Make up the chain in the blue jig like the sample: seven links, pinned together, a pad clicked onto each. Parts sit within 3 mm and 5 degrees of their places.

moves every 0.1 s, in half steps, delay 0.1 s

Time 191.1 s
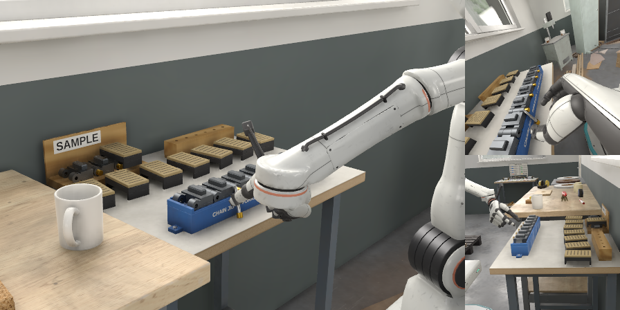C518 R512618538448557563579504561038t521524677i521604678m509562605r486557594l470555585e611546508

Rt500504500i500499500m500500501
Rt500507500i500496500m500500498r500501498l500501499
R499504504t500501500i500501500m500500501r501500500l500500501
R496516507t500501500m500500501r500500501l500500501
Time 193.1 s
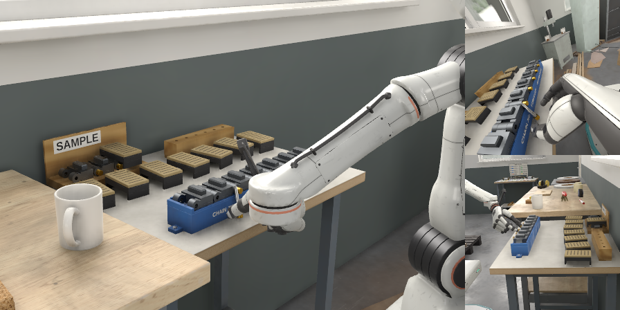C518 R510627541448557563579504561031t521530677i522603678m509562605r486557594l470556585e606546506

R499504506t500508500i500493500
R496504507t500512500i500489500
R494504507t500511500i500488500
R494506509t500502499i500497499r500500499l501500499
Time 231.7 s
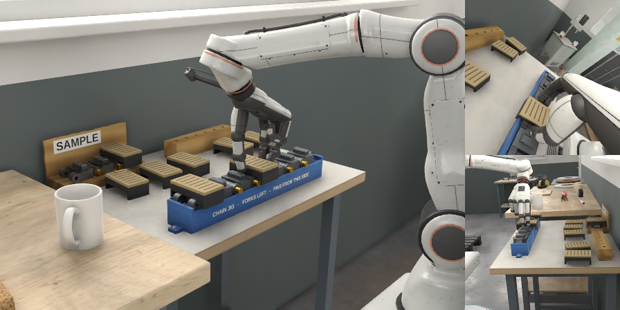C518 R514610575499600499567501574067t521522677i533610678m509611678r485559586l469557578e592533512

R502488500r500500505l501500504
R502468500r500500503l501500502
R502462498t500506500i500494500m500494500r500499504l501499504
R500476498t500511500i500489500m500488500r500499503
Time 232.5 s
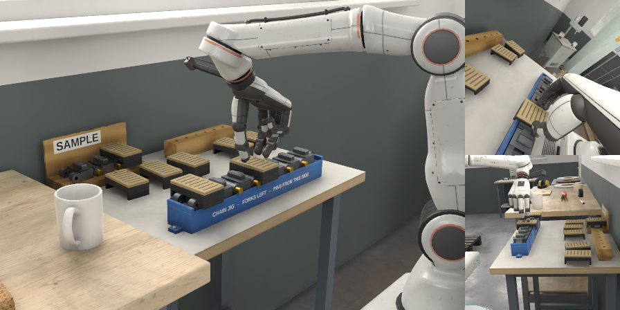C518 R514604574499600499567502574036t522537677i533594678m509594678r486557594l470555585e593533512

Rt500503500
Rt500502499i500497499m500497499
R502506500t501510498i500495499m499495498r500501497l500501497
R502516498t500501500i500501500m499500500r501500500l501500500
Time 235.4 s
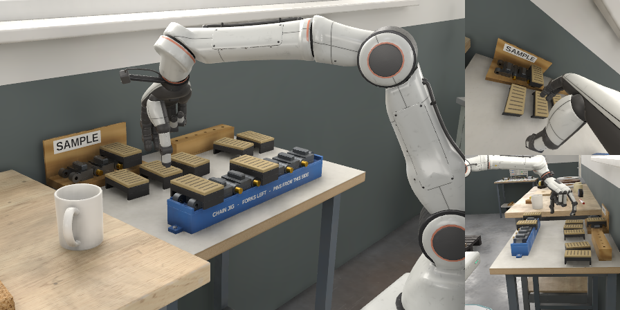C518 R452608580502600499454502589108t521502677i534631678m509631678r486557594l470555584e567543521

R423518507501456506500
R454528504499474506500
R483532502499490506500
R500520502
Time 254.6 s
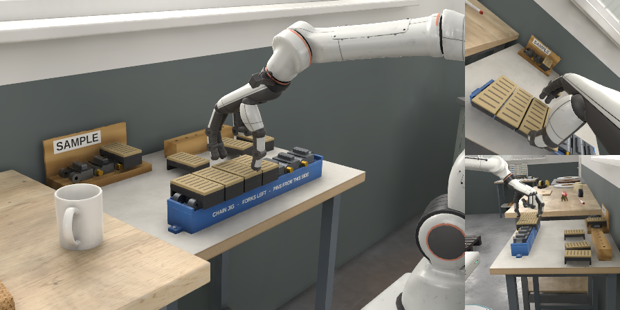C518 R504604563499600500424500566085t522514677i533621678m509619678r486557594l469555584e624534498

Rt500502500i500495500m500495500
Rt500502500i500496500m500497500
R502506500t500503500
R502516500t500506499i500496499m500497499r500500499l501500499
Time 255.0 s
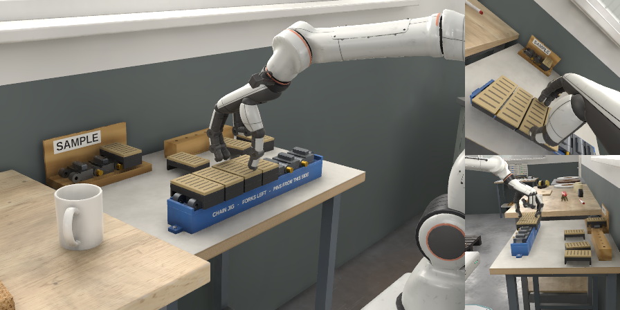C518 R504604563499600500425500566068t522521677i533611678m509610678r486557594l469555584e624534498

R500524500t500501500i500499500m500499500r499500500l501500500
R500528500t500506500i500497500m500497500r500500499
R502538500t501512499i500495500m500495499r500500496l500500497
R504548501t501515498i500495499m500495499l501501496
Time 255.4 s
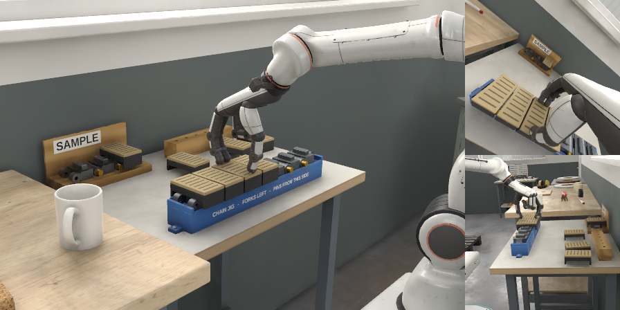C518 R503606563498600500424499566063t521523676i533607678m509607677r486557593l470555584e623533498

R504552501t501512499i500496500m500497500r500500496
Rt501509500i500497500m500501501r500500496l501501496
Rt501507500i500498500m500503501r500501496
Rt501505500i500499500r500501496l500501497
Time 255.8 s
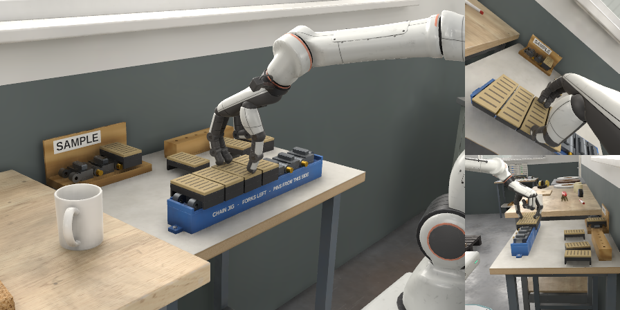C518 R503606563498600499424500565060t521524676i533607677m509603677r486557588l470556579e623533498

Rm500504501l500501498
R502538500t501504501i500500501r499501499l500501499
R502514500t501502501i500501501m500506501r500500503l500499502
R502486521502510498500t501501501r500499506l501498506
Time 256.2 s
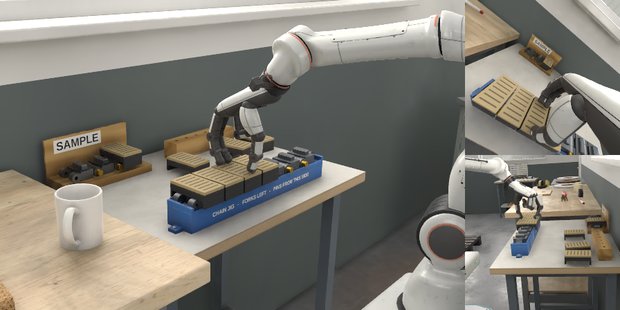C518 R503606563499600499424500566061t520524676i533608677m509604677r486558584l470558576e623534498

R500460555502524498500t501499500r500499505l500499505
R498456592502538500500t500499500i500501500l500500504
R497484614502550500500r500500503l500500503
R498508631502558498500
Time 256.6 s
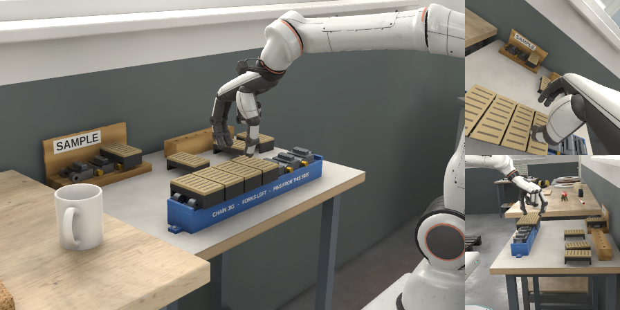C518 R503600577499600499441501580064t521524677i533609678m509609678r486557590l469556582e618533500

R498516631502558498500r500500503
R497516633504558499500l501499501
R498516631504558499500
R497516633504558499500
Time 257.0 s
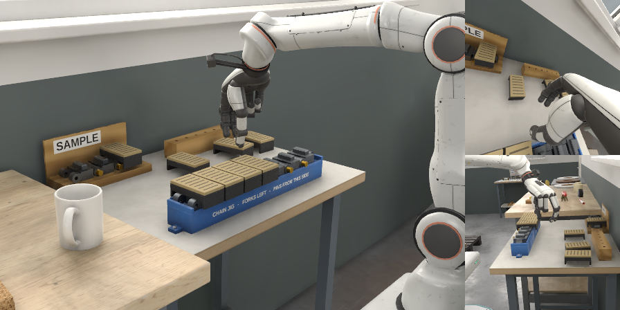C518 R503603605499600498480501598064t521524677i533609678m509609678r486556594l470555585e600532512

R497516634502558498500
R497514626502556498500
R499514615504552499500
R499512604504548499500
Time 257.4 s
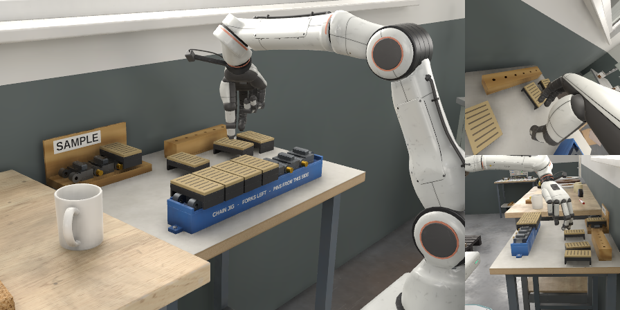C518 R502606633499600498523502597064t521524677i533609678m509609678r486556594l470555585e580540530

R498514592502540498500
R500516584502536498500
R500524564502528498500
R500536535502516500500
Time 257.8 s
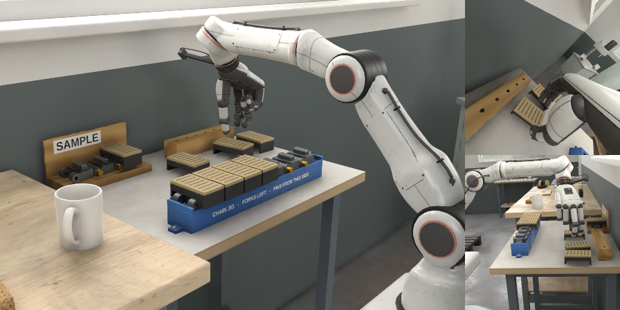C518 R502611654500600499553501585064t521524677i533609678m509609678r486556594l470555585e562559552

R501534515502506500500
R501516504
hold
hold
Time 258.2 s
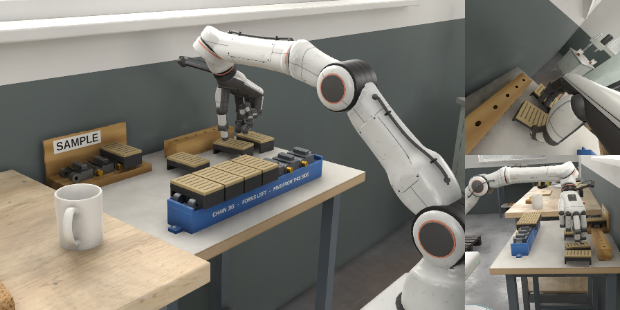C518 R502615656500600499555501584064t521524677i533609678m509609678r486556594l470555585e561561553

hold
hold
R503514497
R503530495
R501538496
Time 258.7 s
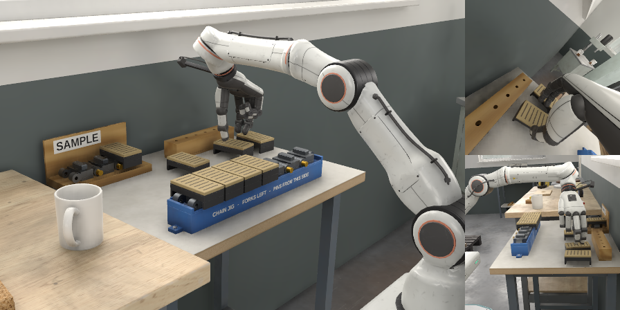C518 R502617656500600500555500584064t521524677i533609678m509609678r486556594l470555585e561560553

R500532498
R502518498
R502504498
hold
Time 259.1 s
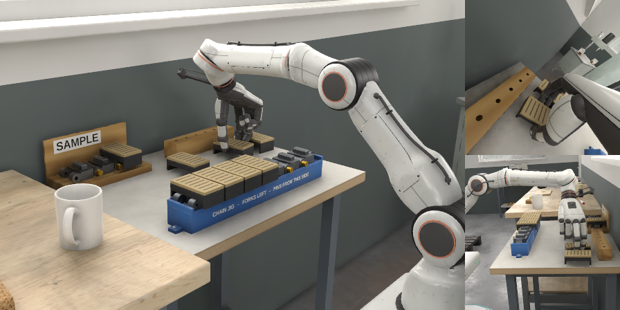C518 R502624656500600499555501584064t521524677i533609678m509609678r486556594l470555585e561560552

Rt500503500i500497500m500498500
Rt500505500i500495500m500496500
Rt500505500i500495500m500496500
Rt500505500i500495500m500496500
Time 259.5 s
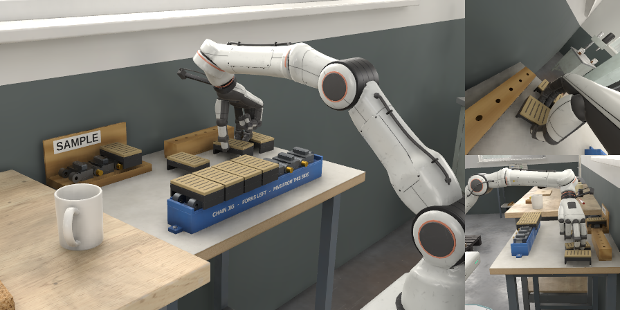C518 R502623656500600499555501584058t521527677i533606678m509606678r486556594l470555585e561560552

Rt500501500i500499500m501500500
Rt501512498i500495499m500496499r500501498l500501498
Rt502524495i499489498m500490497r500500496l501500496
Rt502532492i499485497m499486496r500500496l501500496
Rr500500496l501501496
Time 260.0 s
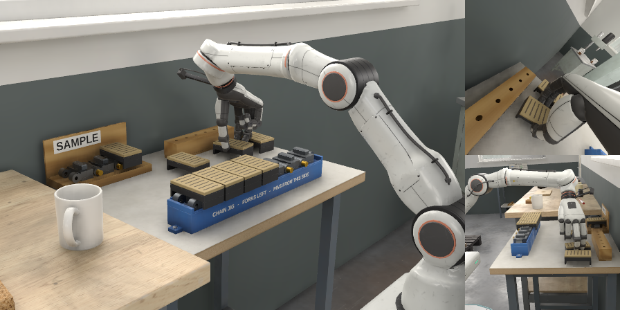C518 R502624656500600499555501584054t521529677i534605678m509605677r486557592l470556583e561560552

Rt503531492i498483496m499484495r500500496l501501496
Rm500484496r500500496
Rr499501496l500501497
Rr499501496l500501497
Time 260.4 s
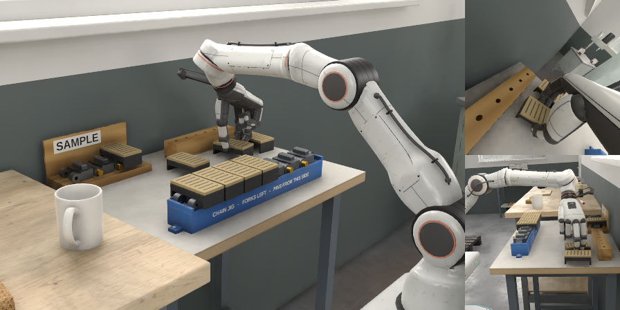C518 R502624656500600499555500584053t521530676i533604678m509604677r487556586l471557577e561560552

hold
Rr500501497l500501497
hold
hold
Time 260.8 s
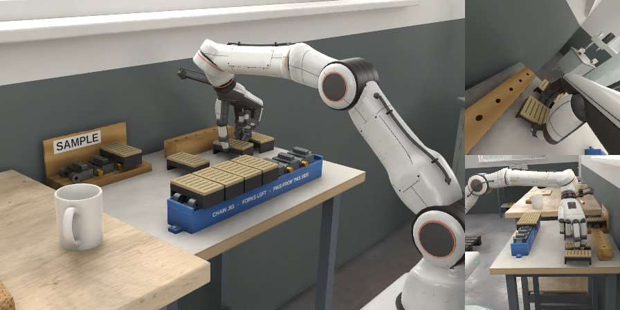C518 R502624656500600499555500584053t522530677i533604678m509604678r486557582l470558574e561560552

Rr499502499l500501499
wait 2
R503474497i499484497r500502499
R506450491500502500500
R520434467
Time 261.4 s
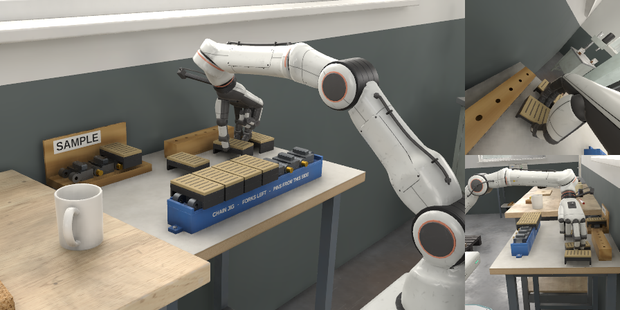C518 R502620655500600500555500584053t522530677i534604678m509604678r486560580l469560573e562559552

R536432440500504500500
R550438415502506500500
R559454402500508500500
R562464397498508500500
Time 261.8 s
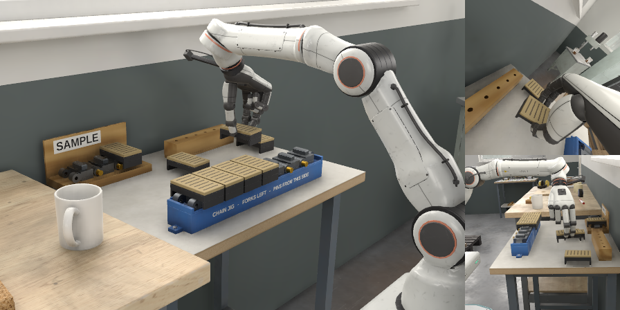C518 R508608644499600501557500582053t522530676i534604678m509604678r486561580l469560572e569549543

R562466395498508498500
R562466395497508497500
R560466397497508497500
R561468399497508497500
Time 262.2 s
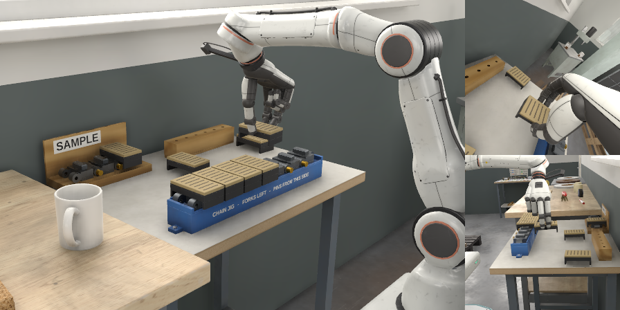C518 R523600619499600501563500578053t522530676i534604678m509604678r486561580l469560572e589535521

R558474404497508497500
R546496422
R532520448497504497500
R516538473
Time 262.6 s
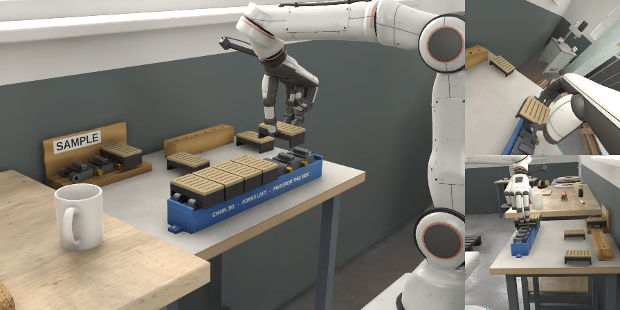C518 R533597601499600501566500576053t522530676i534604678m509604678r486561580l469560572e599532512

R506540491
R502526500498500500500
hold
hold
